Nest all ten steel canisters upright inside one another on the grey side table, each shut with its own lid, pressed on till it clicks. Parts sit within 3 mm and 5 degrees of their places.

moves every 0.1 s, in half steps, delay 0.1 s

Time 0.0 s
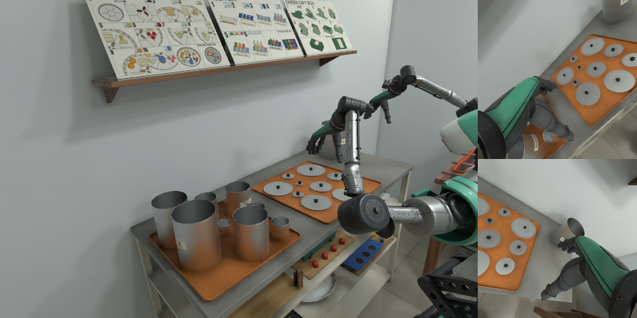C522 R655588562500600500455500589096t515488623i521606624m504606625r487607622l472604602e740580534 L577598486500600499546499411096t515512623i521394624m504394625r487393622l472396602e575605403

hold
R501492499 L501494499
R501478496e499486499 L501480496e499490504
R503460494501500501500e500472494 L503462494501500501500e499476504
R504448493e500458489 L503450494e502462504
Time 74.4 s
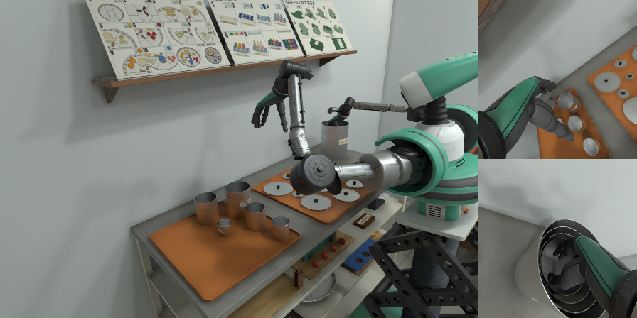C522 R637634651501600494472506596035t515524625i524574626m506573626r490540566l478539560e712587580 L530569493500600499564499423096t515512623i521394624m504394625r487393622l472396602e546582417

Rt500504500i500494500m500494500
Rt501505499i500497499m500497499l501500499
R501498499499504499500t500501500i500498500m500499500l501500500
R504498496494516497500t500506498i500496499m500496499r500500499l500500499
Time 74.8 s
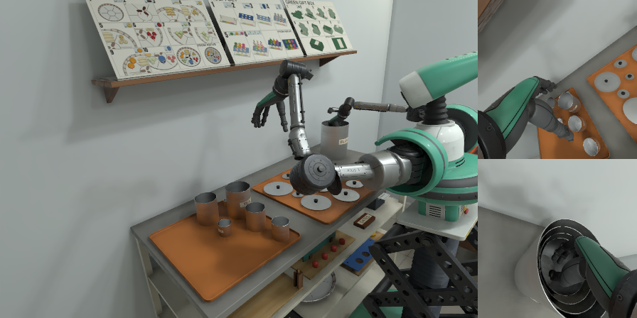C522 R637634651501600493472507596018t515530625i524564625m506563625r490540566l479539560e712587580 L530569493500600499564499423096t515512623i521394624m504394625r487393622l472396602e546582417

R507498495490528496500t501514495i499492498m500492497r500500497l500501498
R504498496493534499500t499500500i501500500m501500500r501500500l500501500
R500500500497536500500t500496502i500503501m500503501r500500501l500500501
R497500500499536499500
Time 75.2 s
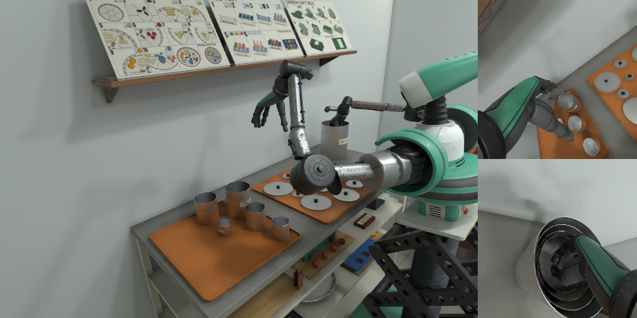C522 R638634650501599488490512599003t516540622i523558624m506558623r490540565l479539558e709586580 L530569493500600499564499423096t515512623i521394624m504394625r487393622l472396602e546582417

R497500500499536499500
R496500502500536500500t500499500
R497500503500536500500
R499500501500536500500
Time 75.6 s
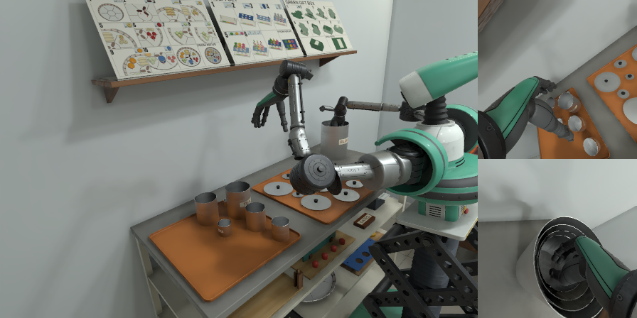C522 R637634650498599488518512598015t515532625i523562625m506562625r490540566l478539560e703586581 L530569493500600499564499423096t515512623i521394624m504394625r487393622l472396602e546582417

R497500500500532500500
R498498493500520500500
R497498486
R498500485
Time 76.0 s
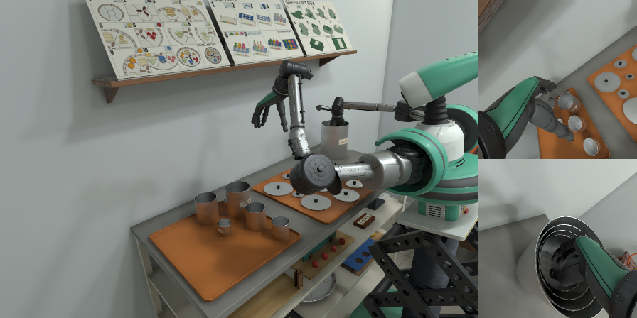C522 R637634650495599489539512591016t515532624i523562625m506562625r490540566l478539560e698585581 L530569493500600499564499423096t515512623i521394624m504394625r487393622l472396602e546582417

R497500486
R497500492499500499500
hold
hold
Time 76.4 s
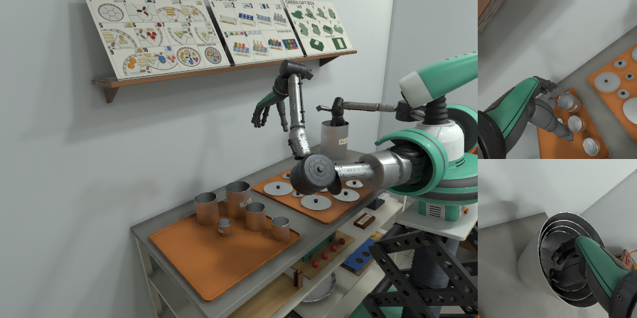C522 R636634647495599489539512591015t515532624i523562625m506562625r490540566l478539560e699585581 L530569493500600499564499423096t515512623i521394624m504394625r487393622l472396602e546582417

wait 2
Lt500503499i500496498m500498499
Rt500499500 Lt500511495i500486493m500492496r500495498l500498499
Lt500518489i500481488m500485491r500489494l499493495
Lt504521485i500480486m500484489r500480487l498485488
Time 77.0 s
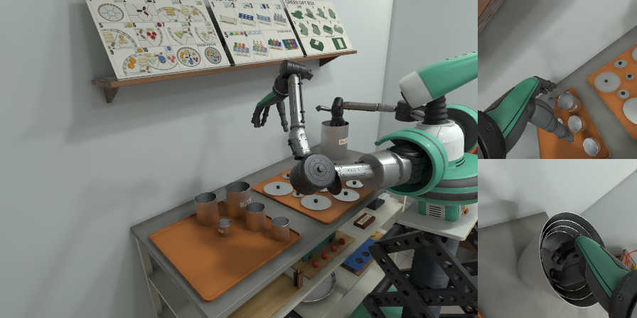C522 R636634647495599489539512591015t515532624i523562625m506562625r490540566l478539560e699585581 L530569493500600499564499423096t515515622i521392623m504391624r487392621l472395602e546582417

Lt500514488i500486488m500484488r500485488l498483485
Lt500507493i500492492m500489491l499488488
Lt497502497r500494494
Lt499501499r500495496l499496495
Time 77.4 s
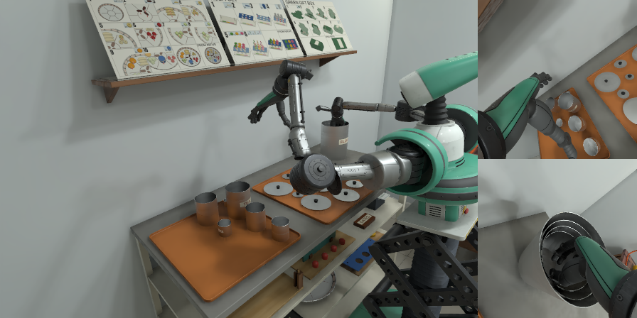C522 R636634647495599489539512591016t515532624i523562625m506562625r490540566l478539560e699585581 L530569493500600499564499423096t516536607i521371608m504372611r487374608l470379588e546582417

L497504500t499498502i500504504m500504503r500502502l501503503
R503496503 L485522508500494500500t500492507i500510508m500510508r500510508l501505505
R503488506 L471546514500488500500t500488509i500513510m500513510r500512510
R502462504 L457566520500484500500t500489508m500511508r500510508l500505505
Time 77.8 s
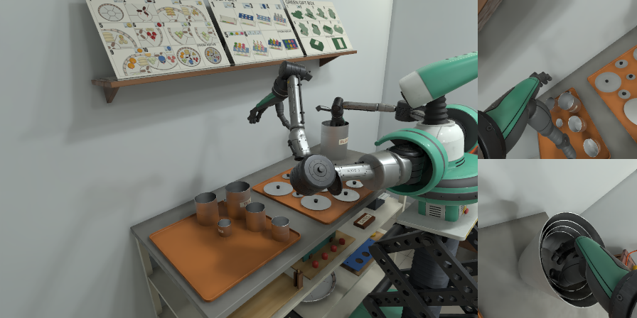C522 R636634648495599488539512591016t515531624i523562625m506562625r490540566l478539560e699585581 L528571494500600499566499425096t515534609i521374611m504374612r487374609l472382592e546582416

R501436501 L447578525500480500500t500492506i500506504m500505504r500505503
R501412499 L446582526501478501500i500502501m500501500r500503502
R498398496501498499500 L446582526501478501500t500499500i500505502m500502500
R487402482503488500500 L446582526501480501500t500506495i500502501m500502501
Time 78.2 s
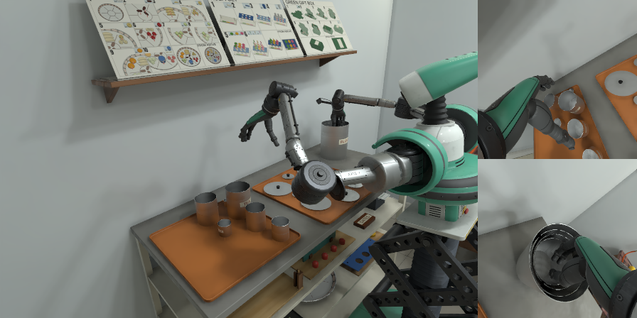C522 R636621648495599489539513591016t515531624i523562625m506562625r490540566l478539560e698580580 L518587499501600499576499435096t515522618i521384618m504383619r487384616l472388597e546587414

R472418466503480500500e502460491 L446582526500480500500t500502499
R457460444503474500500e508480497 L446582526499478501500t500496502i500498499m500499500
R440502426503470500500e510502501 L446584526500478503500t500484506i500505502m500502500e496516516
R437534420501470501500 L450586527501480501500t500500499i500500501m500500501e496520519
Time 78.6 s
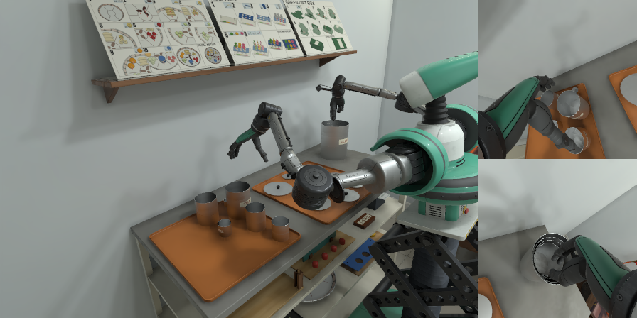C522 R630604641496599490527510596016t515531624i523562625m506562625r490540566l478539560e698573579 L506605504501600499585499447096t515523617i521386619m504385620r487385617l472388597e546591417

R436538422501470501500 L453580525501480501500t500501500i500499500m500500501e498522520
R439546422501468501500 L468576517501484501500t500494502i500502501m500503501
R437546420503468500500 L481558509501490501500t503502500i500499500m500500499
R437544420503470500500 L493532505t500503499m500499500
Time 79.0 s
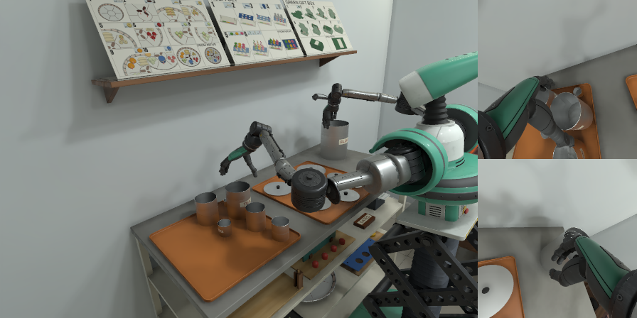C522 R617613624498600492503508600016t515531624i523562625m506562625r490540566l478539560e698576580 L496623509501600500592499460096t515518619i521387620m504386621r487385617l472388597e545596421

R439544422501470501500 Li500498499
R440544423501470501500 L500500500499498501500m500499500
R439544422503470503500
R438544423503470503500
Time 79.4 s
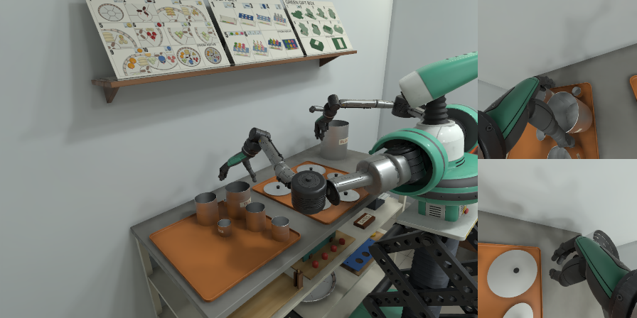C522 R603623607500600494481506598016t515531624i523562625m506562625r490540566l478539560e693580580 L495627510500600500592500462096t515520619i521386619m504385621r487385617l472388597e545597421

R438544423501470501500
R439544422503468500500
R439544422504468501500
R439544422503470503500
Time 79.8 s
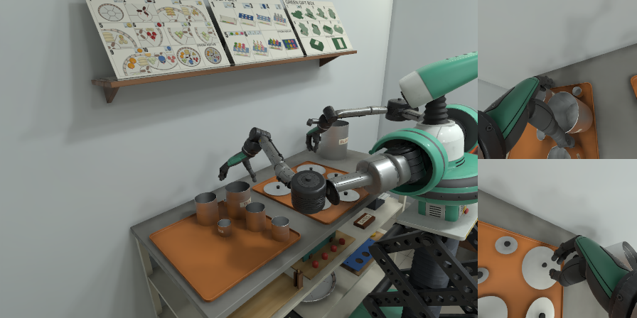C522 R589633590501600496458504591016t515531624i523562625m506562625r490540566l478539560e685584579 L495627510500600499593500462096t515521619i521386619m504385620r487385617l472388597e545597421

R439544422501470501500
R440548423501470501500
R443550429503470503500
R455548442503474503500
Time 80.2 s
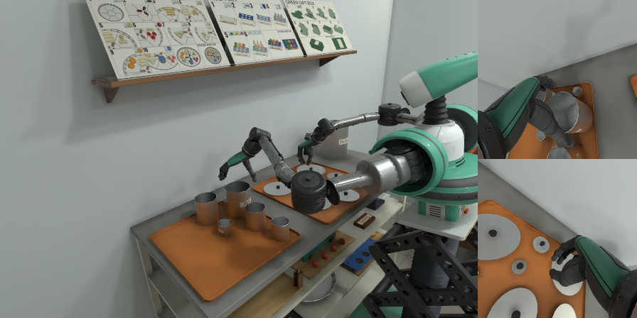C522 R576643573501600498438502579016t515531624i523562625m506562625r490540566l478539560e674588576 L495627510500600499593500462096t515521619i521386619m504385620r487385617l472388597e545597421

R470542459501480501500
R485524481501490501500
hold
R500500500
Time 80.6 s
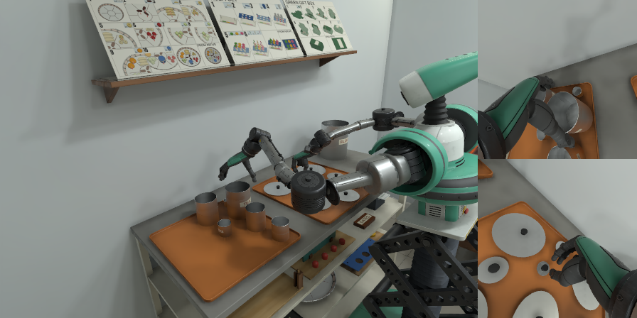C522 R569651563500600500427500569016t515531624i523562625m506562625r490540566l478539560e668592573 L495627510500600499593500462096t515521619i521386619m504385620r487385617l472388597e545597421

hold
L500500497
L495506493
L492516488
L494536489
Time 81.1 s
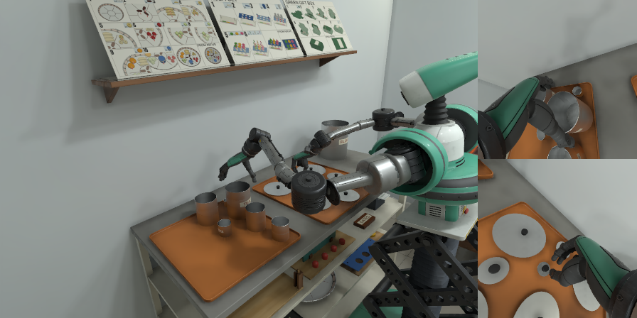C522 R568652563500600500427500569016t515531624i523562625m506562625r490540566l478539560e668592573 L495627509500600499593500462096t515521619i521386619m504385620r487385617l472388597e545597421

L498550496
L500556500
L500552500
L500530500
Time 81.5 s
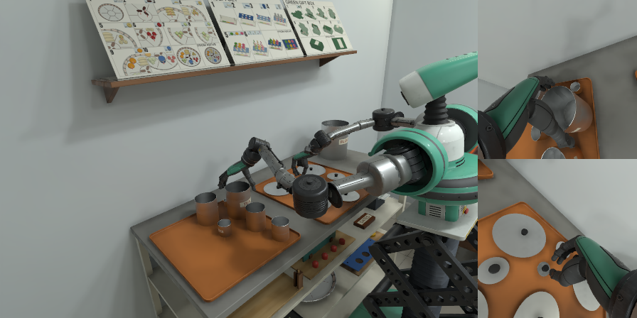C522 R568652563500600500427500569016t515531624i523562625m506562625r490540566l478539560e668592573 L494637508500600499593499462096t515521619i521386619m504385620r487385617l472388597e546599419

L500510500
hold
hold
Lt500498501i500502502m500503502r500503502l500502502
Li500505503m500505503r500506503l500504503
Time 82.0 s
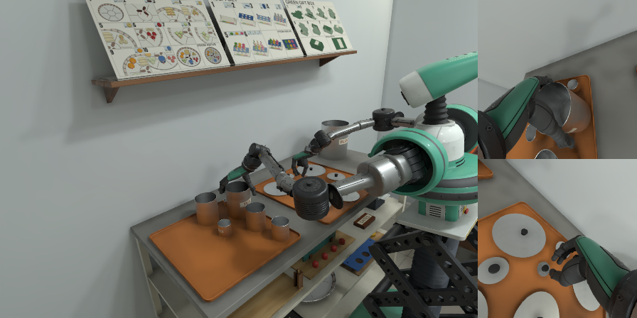C522 R569652563500600500427500569016t515531624i523562625m506562625r490540566l478539560e668592573 L494641508500600499593500462096t515521618i521386619m504385620r487385617l472388597e546600418

Li500506503m500505503r500506503
Li500501500m500505503r500506503l500506504
L501500499m500505502r500504502l500507504
Lm500505501r500504501
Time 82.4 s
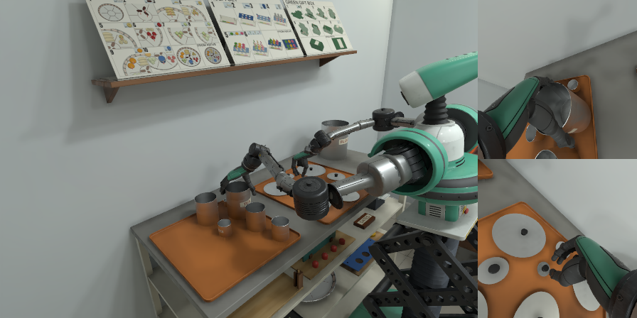C522 R569652563500600500427500569016t515531624i523562625m506562625r490540566l478539560e668592573 L494641508500600499593500462096t515521619i521387620m504391624r488392621l472395602e546600419

Li500501500m500505501r500504500l500504502
Lr500506500l499500500
Lm500506500r500506500l500499500
Lt500487504i500505502m500504501r500500501l500496498
Lt500474506i500512504m500507501r500498500
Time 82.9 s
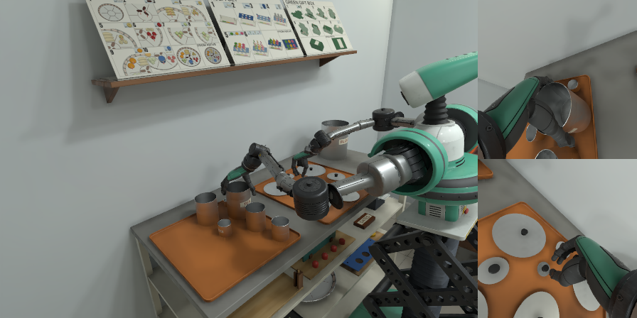C522 R568652563500600500427500569016t515531624i523562625m506562625r490540566l478539560e668592573 L494641508500600499593500462096t515520619i521388620m504396625r488399621l472401605e546600418

Lt500464505i499517505m500511501
Li499517505m500514501r500505501l500501500
Lt500474503i499518505m500516501r500507501
Ll500498499
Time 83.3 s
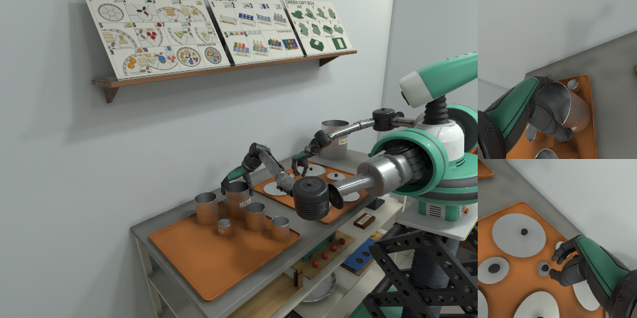C522 R569651563500600500427500569016t515531624i523562625m506562625r490540566l478539560e668592573 L494641508500600500593500462096t516507623i521390621m504394625r487397621l472399604e546600418

Lm501517501r501505501l500495497
hold
Lt498476502r501504501l500502501
L500496500t497475502r501505501l500503502
L500490500i499517505r501506501l500501501
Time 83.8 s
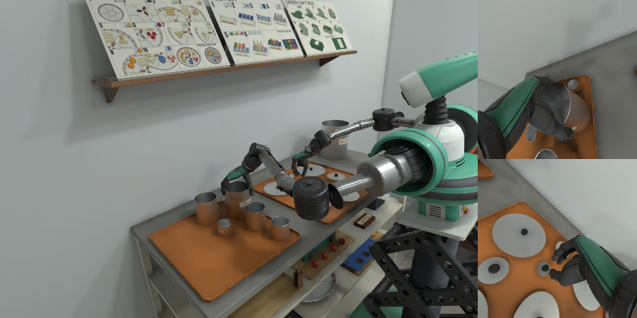C522 R569652563500600500427500569016t515531624i523562625m506562625r490540566l478539560e668592573 L494641508500600500593500462096t517508623i521390621m504394625r487397621l472397603e546600418

L499480501t496476502m501518501r501507502l500499499
L500474500
L503480500
Lt495476502
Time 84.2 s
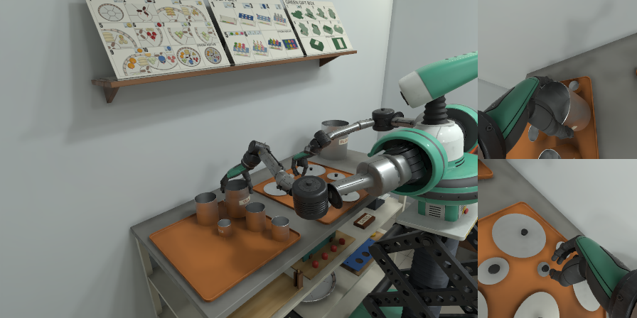C522 R568652563500600500427500569016t515531624i523562625m506562625r490540566l478539560e668592573 L494638508500600499593500462096t517508623i521388620m504393625r487396622l472398604e546600419

L500496500
Lt494476502l501498499
hold
Lt493476502l501499499
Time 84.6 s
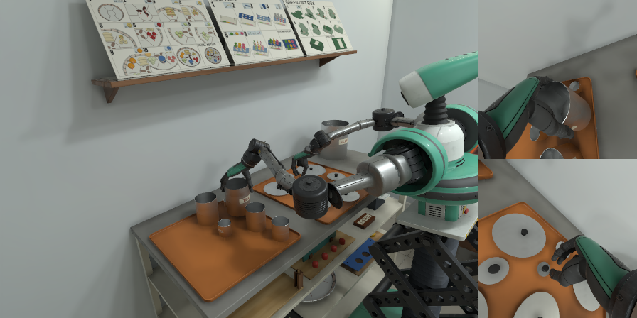C522 R568652563500600500427500569016t515531624i523562625m506562625r490540566l478539560e668592573 L494637508500600499593500462096t517509623i521388620m504393625r487396622l472398604e546599419

hold
L501496501
Lt495477502i499520506l499497499
hold
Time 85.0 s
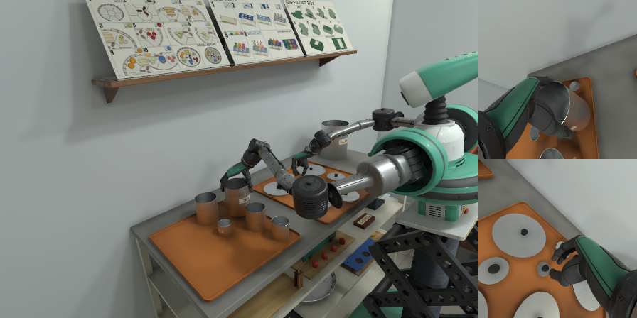C522 R568652563500600500427500569016t515531624i523562625m506562625r490540566l478539560e668592573 L494637508500600499593500462096t515509623i522388620m504393625r487395622l473397603e546599419

L501498499
hold
Ri500502501m500499500 Lt495478502i498521506l500501501
Rt500490502i500513503m499492494
Rt500475502i498528502m499482476
Rt500464500i495535499m500481459 Lt495479502l500502501
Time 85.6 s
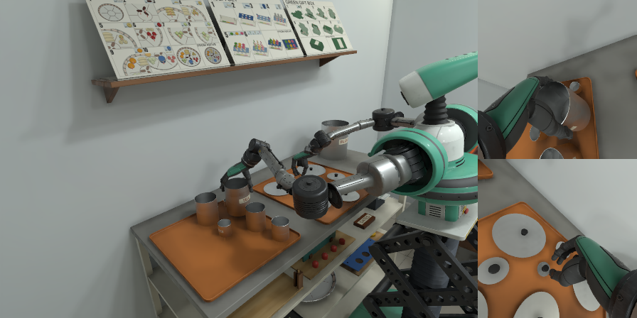C522 R568652563500600500427500569019t515529625i523566627m506560624r490540566l478539560e668592573 L494637508500600499593500462096t515509623i521388620m504393625r487396622l472395602e546599419

Rt500467497i495530496m501491460
Rt500479496i494517495m501499477 Li499522506r502509502l500502501
Rm501500492
Ri497502499m500501495 Li499522506l500499500
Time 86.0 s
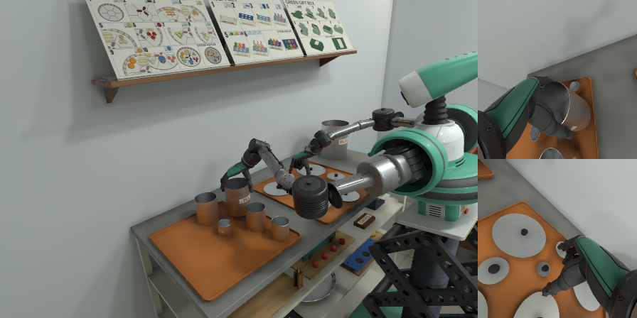C522 R568652563500600500427500569067t515492624i518603625m506543579r490540566l478539560e668592573 L494637508500600499593500462096t515509623i521388620m504393625r487396622l472398604e546599419

Rm500501496
hold
Lt496479502i498521506l500499499
hold
Lt497479502l500498499
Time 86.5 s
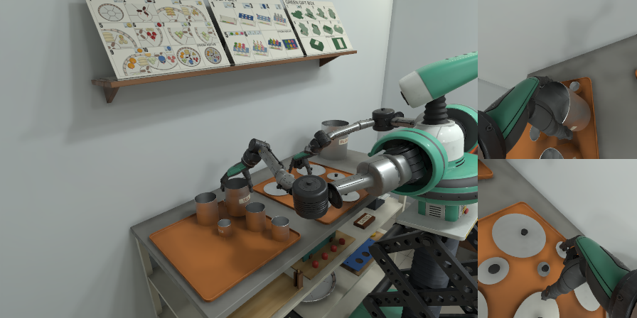C522 R568652563500600500427500569072t515488623i515605624m506544574r490540566l478539560e668592573 L494637508500600499593500462096t515509623i521388620m504393625r487396622l472398603e546599419

Ll500497498
hold
Ll500502501
Li498522506m501520501r502510502l500503502
hold
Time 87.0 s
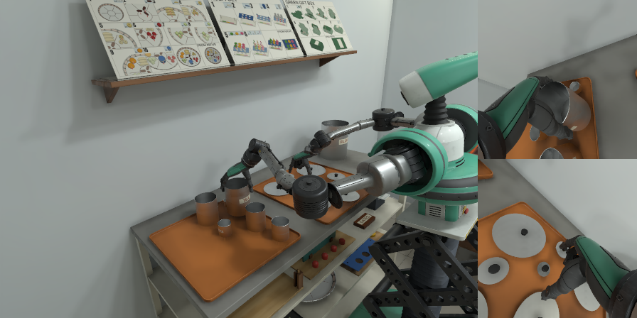C522 R568652563500600500427500569072t515488623i515605624m506544574r490540566l478539560e668592573 L494637508500600499593500462096t515509623i521388620m504393625r487396622l472397603e546599419

Ll500499500
hold
Rt500509502i500491502 L501490499
Rt500515502i500486502 L504466496
Rt500516499i500484498 L504438493501496501500
Rt500512494i500489493 L505414491501494501500
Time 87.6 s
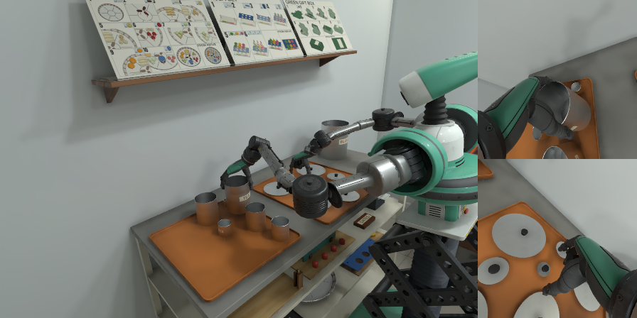C522 R568652563500600500427500569055t515499625i515594626m506544574r490540566l478539560e668592573 L494632507500600500593500463096t516509623i521388620m504393625r487396622l472398604e546599419

Rt500510488i500490486 L504400487500494500500e495472509
Rt501510484i501489485 L492404473499494499500
Rt501509488i501489490 L475422453500492500500
Rt501512493i501490495 L459458429500492500500i499523506
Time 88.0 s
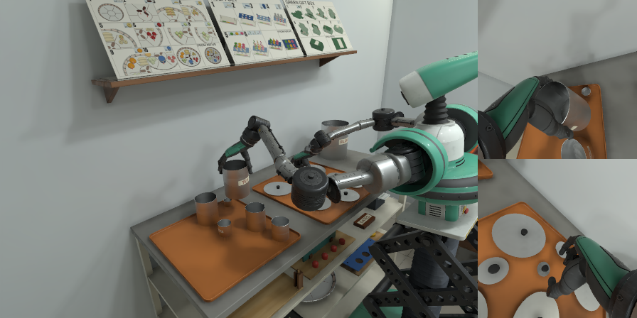C522 R569652563500600500427500569032t516514611i516578610m506544574r490540566l478539560e668592573 L493613503500600500595500467096t516509623i521388620m504393625r487396622l472398604e545593420

Rt501510498i501492499 L448484411499492501500
Rt501505499 L445498403499492501500
L445498403500492500500
R501498501i500499500 L447498404500492500500
